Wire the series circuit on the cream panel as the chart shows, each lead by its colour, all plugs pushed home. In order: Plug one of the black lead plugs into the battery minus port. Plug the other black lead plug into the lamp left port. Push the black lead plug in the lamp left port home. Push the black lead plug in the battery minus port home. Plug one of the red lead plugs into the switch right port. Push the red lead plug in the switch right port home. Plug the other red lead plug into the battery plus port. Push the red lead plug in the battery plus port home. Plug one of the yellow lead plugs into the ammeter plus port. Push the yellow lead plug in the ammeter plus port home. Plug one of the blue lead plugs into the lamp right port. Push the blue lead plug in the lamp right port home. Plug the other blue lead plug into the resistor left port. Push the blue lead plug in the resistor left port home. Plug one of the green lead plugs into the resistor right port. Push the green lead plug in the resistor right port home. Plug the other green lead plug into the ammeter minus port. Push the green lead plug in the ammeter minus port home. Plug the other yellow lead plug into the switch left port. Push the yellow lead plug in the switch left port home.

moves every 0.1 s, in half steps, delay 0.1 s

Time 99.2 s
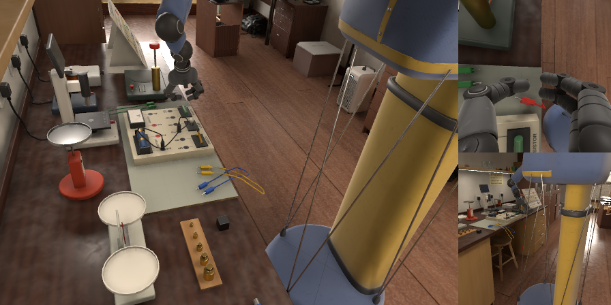C536 R471662551501589546588477542015t500480658i515518660m485518660e483505584

R501490496502422454500
R503492497502424454500e490500478
R499492498502424454500e497514490
R501494498501422452500
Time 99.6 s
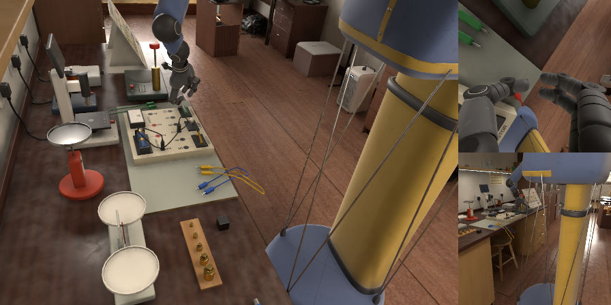C536 R471660551504587549540454579015t500480658i515518660m485518660e481503579

R503494497499424452500
R501492496499424451500
R501492498499426451500
R507492494499424451500
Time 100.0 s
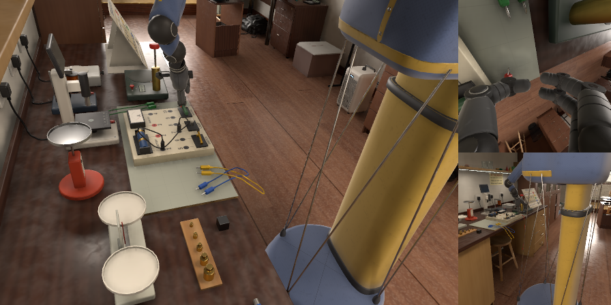C536 R470660551509586551476452585014t500482658i515518660m485518660e479501574

R507492494497422451500e482490457
R503490495496424449500e482484457
R501490496494430450500
R503484495496448464500
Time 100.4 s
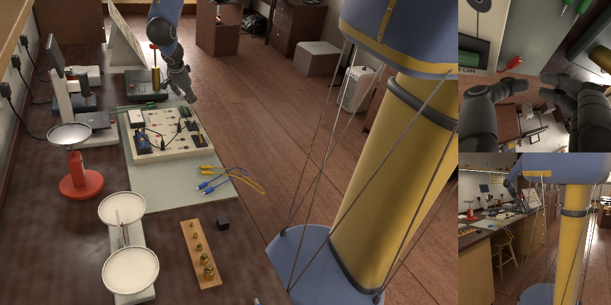C536 R471658550512584554422474557015t500480658i515518660m485518660e475498566

R505478495498470478500
R503482495499486490500
hold
hold
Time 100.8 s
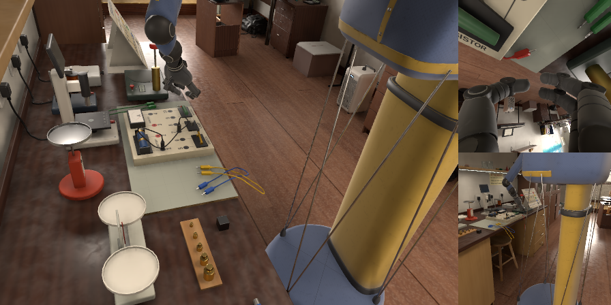C536 R471656549512583554413483545015t500480658i515518660m485518660e474495565

R503496497501532520500
R505496496502562539500
R505496496503576547500
R505498496503576547500
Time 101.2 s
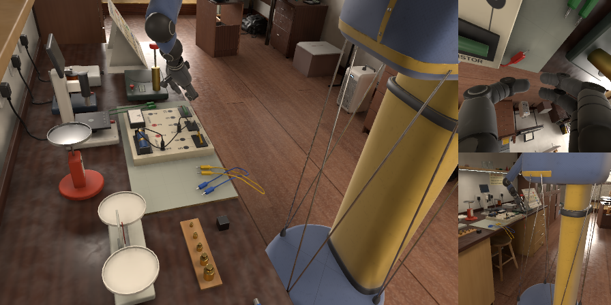C536 R471656549512585551439466572015t500480658i515518660m485518660e477497571

R505498496503576547500e518508541
R505498496502578545500
R505496495500578544500
R505496496499580542500
